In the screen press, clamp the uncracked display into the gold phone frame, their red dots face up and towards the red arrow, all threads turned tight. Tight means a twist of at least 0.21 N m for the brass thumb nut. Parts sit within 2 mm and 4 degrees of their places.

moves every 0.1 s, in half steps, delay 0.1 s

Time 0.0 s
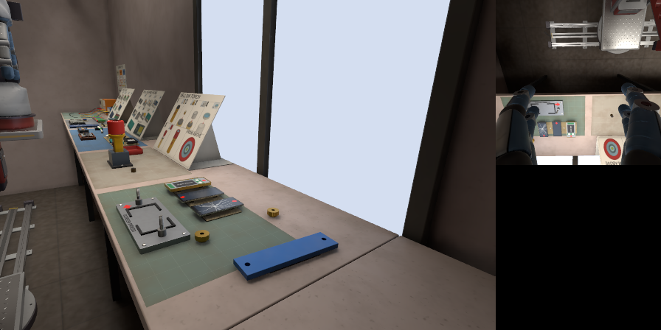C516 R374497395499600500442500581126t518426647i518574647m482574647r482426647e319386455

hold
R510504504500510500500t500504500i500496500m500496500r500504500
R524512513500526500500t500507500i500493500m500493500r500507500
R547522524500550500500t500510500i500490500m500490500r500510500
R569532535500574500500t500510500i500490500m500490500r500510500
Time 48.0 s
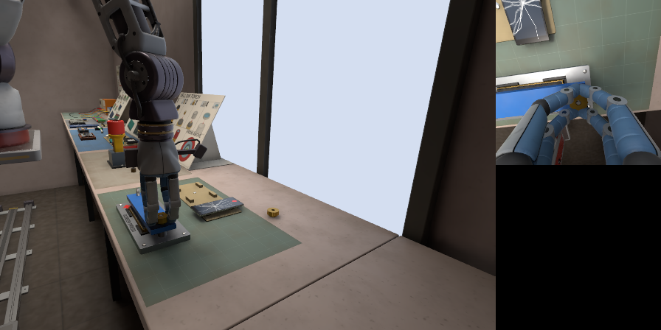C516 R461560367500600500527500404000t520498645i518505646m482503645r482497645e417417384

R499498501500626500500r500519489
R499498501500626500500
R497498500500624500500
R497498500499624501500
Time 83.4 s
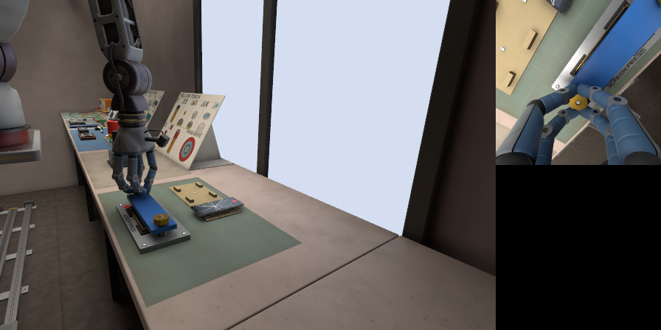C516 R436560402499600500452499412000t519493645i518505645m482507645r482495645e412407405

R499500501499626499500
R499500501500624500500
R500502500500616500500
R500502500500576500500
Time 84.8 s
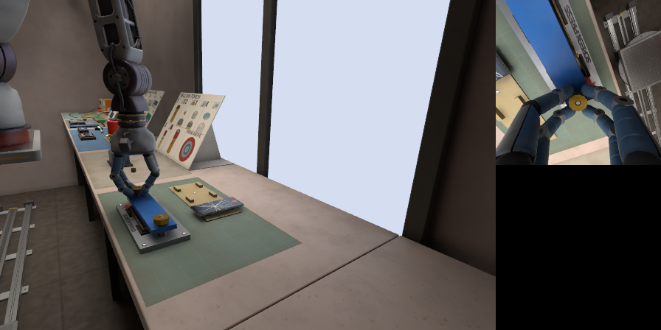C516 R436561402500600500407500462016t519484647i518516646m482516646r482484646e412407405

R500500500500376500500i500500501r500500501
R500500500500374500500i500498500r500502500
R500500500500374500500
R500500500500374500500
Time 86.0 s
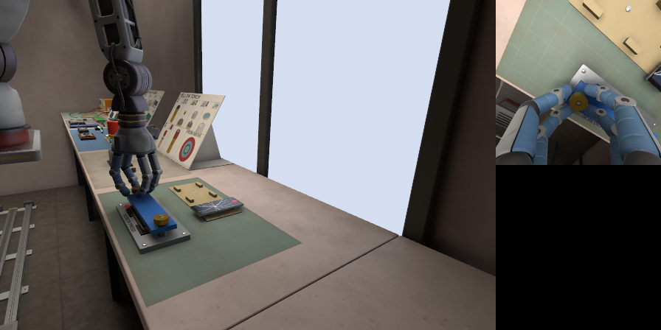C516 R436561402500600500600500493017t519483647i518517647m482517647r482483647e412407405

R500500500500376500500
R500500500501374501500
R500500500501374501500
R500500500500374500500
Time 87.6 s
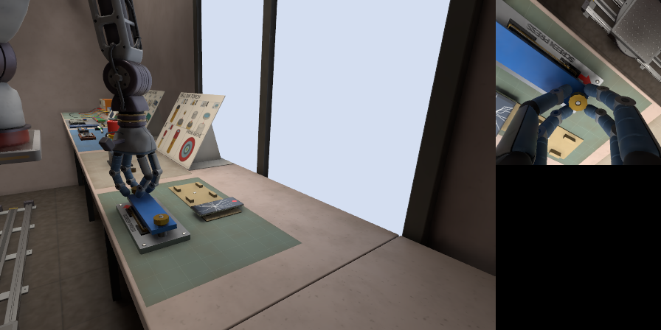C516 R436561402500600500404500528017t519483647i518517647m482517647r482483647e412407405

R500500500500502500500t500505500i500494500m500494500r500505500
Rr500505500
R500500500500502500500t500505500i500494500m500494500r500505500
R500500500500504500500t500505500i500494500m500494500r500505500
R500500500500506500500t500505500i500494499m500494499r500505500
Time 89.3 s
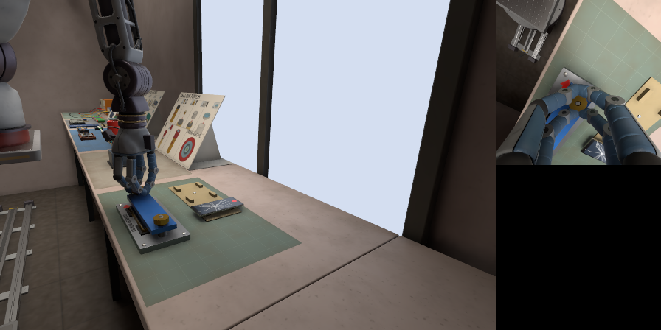C516 R436561402500600500556500583000t519497645i518503645m482503645r482497645e412407405

R497498500500626500500
R497498500500626500500
R497498500500624500500
R497498500500624500500
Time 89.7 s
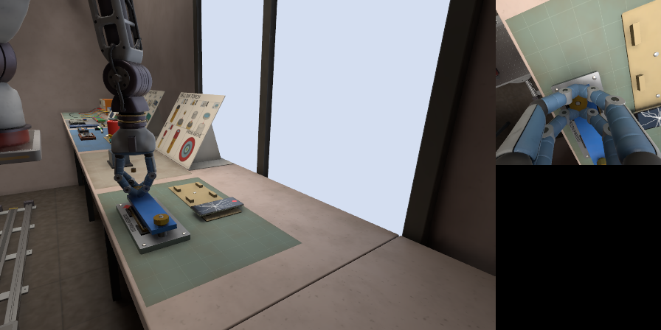C516 R436561402500600500598500519000t519497645i518503645m482503646r482497644e412407405

R497498500500626500500
R499498501500626500500
R499498501500626500500
R499498501500626500500
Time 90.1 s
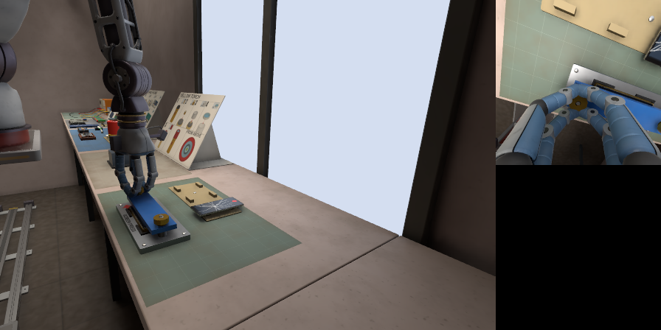C516 R436561402500600500577500436000t519497644i518503645m482503646r482497644e412407405

R499496501500626500500
R499496501500624500500
R499498501500624500500r500518490
R499498501500626500500
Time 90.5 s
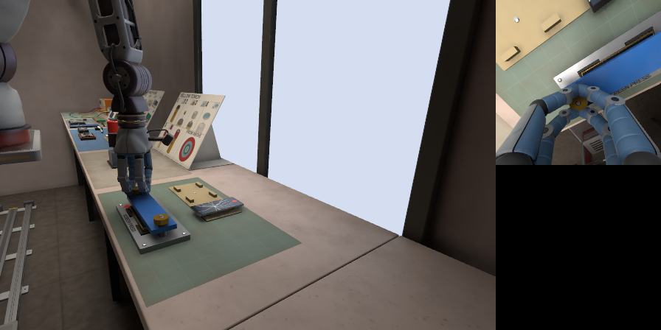C516 R436561402500600500487500401000t520497644i518503645m482503646r482497644e412407405

R500496500500626500500
R500496500500626500500
R500496500500626500500
R500498500500618500500
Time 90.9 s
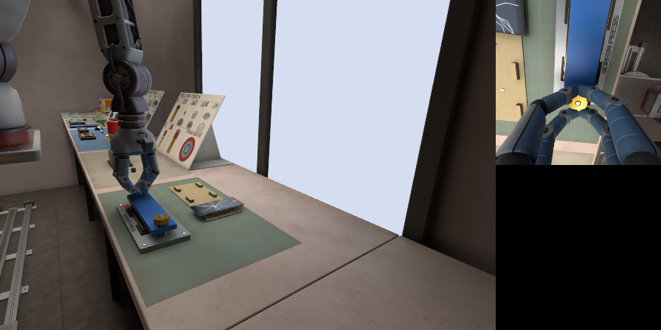C516 R436561402500600500414500449000t520497645i518503645m482503646r482497645e412407405

R500498500500576500500i500480488
Rt499510495i500483491m500483490r500515492
Rt499507497i500486493m500486493r500512494
R500496500500500500500
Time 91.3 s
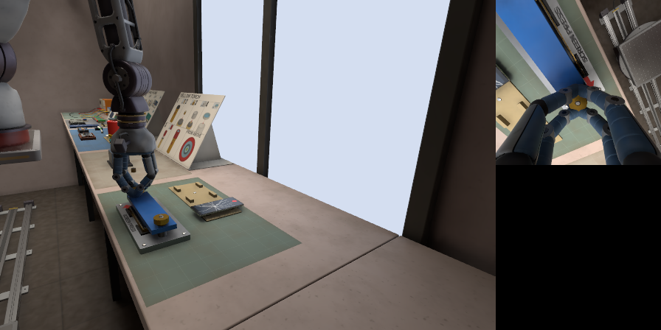C516 R436561402500600500400500491000t520497645i518502645m482502645r482497645e412407405

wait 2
R500498500500498500500t499503498i500493496m500493496r500507497
R500498500500496500500t499494500i500505499m500505499r500496500
R500498500500490500500t499488501i500513501m500513501r500488501
R500498500500476500500t499487501i500514501m500515501r500487501
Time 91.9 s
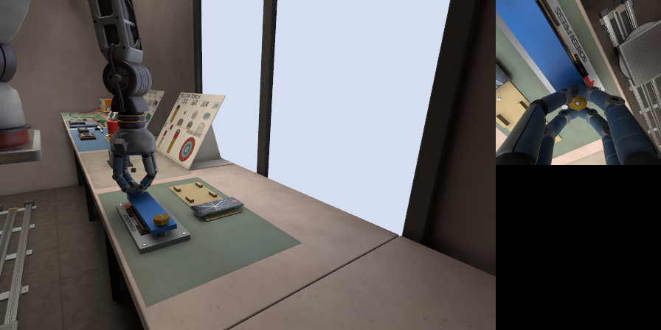C516 R436561402500600500401500489000t519494645i518504645m482504645r482495645e412407405

R500498500500438500500t499489502i500514502m500514502r500487502
R500498500500400500500t500495501m500508501r500492501
R500500500500380500500t500500501i500502500m500502500r500498500
R500500500500376500500t500502500i500499500m500499500r500501500
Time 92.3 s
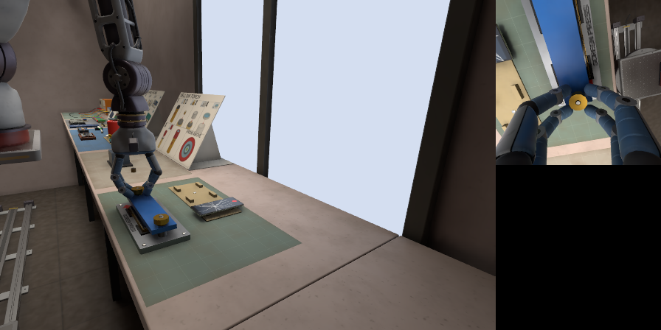C516 R436560402500600500419500441021t518482647i518519647m482519647r482482647e412407405

R500500500500376500500i500498500m500498500
R500500500500376500500
R500500500500374500500r500501500
R500500500501374501500
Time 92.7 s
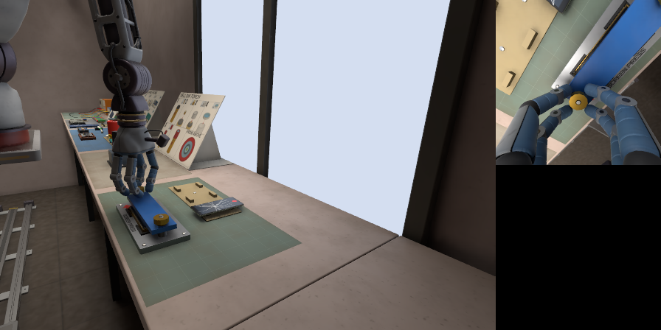C516 R436560402500600500483500401018t518483647i518517647m482517647r482483646e412407405

R500500500501376501500
R500500500500376500500
R500500500500374500500
R500500500500374500500
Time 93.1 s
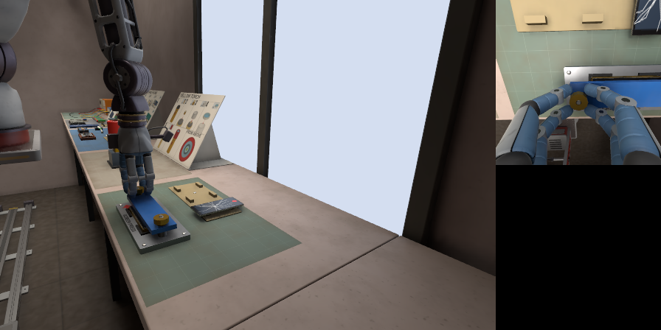C516 R436560402500600500575500433017t518483647i518517647m482517647r482483646e412407405

R500500500500376500500
R500500500500376500500
R500500500501374501500
R500500500501374501500
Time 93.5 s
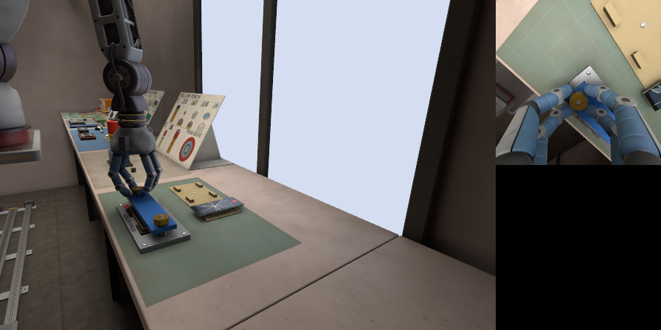C516 R436560402500600500599500516017t518483647i518517647m482517647r482483646e412407405

R500500500500374500500
R500500500500376500500
R500500500500376500500
R500500500500374500500
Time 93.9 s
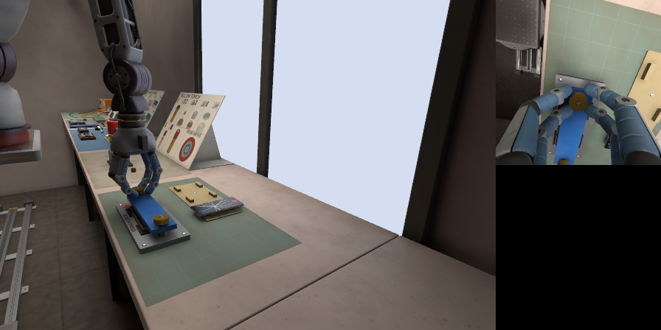C516 R436560402500600500549500587017t518483647i518517647m482517647r482483646e412407405

R500500500500374500500
R500500500500374500500
R500500500500376500500
R500500500500376500500
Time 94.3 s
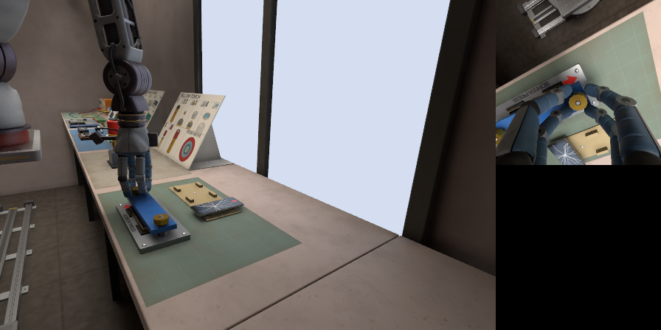C516 R436560402500600500462500593017t518483647i518517647m482517647r482483646e412407405

R500500500500374500500
R500500500500382500500
R500500500500424500500
hold
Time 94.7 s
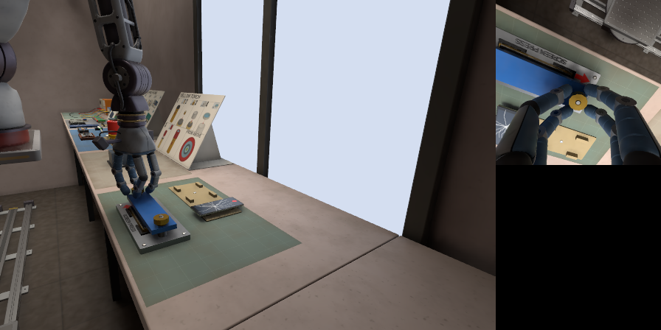C516 R436560402500600500406500533017t518483647i518517647m482517647r482483646e412407405

hold
hold
Rt500504500i500496500m500496500r500503500
Rt500505500i500495500m500495500r500505500
R500500500500502500500t500505500i500495500m500495500
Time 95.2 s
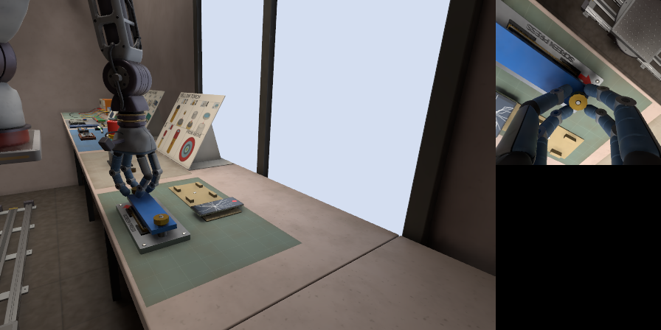C516 R436560402500600500404500529014t518486647i518515647m482515647r482485646e412407405

Rt500505500i500495500m500495500r500505500
R500500500500504500500t500505500i500495500m500495500r500505500
R500500500500506500500t500503500i500495500m500495500r500505500
R500500500500508500500t500500499i500494500m500494500r500505500
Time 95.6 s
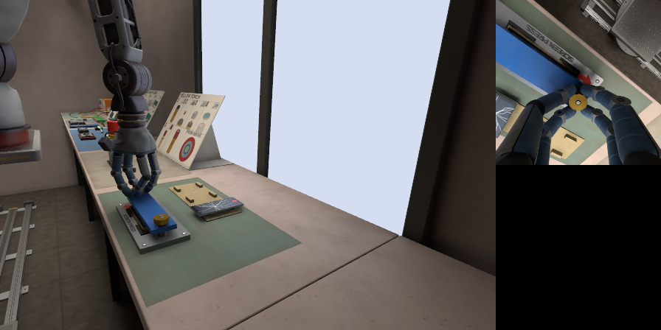C516 R436560402500600500405500531003t519491647i518510647m482510647r482490647e412407405

R500500500500520500500t500499499m500499499r500505500
R500500500500558500500t500508497i500491496m500491496r500508496
R500500500500598500500t500514495i500485492m500484492r500514492
R500500500500620500500t500513495i500485491m500483492r500515492
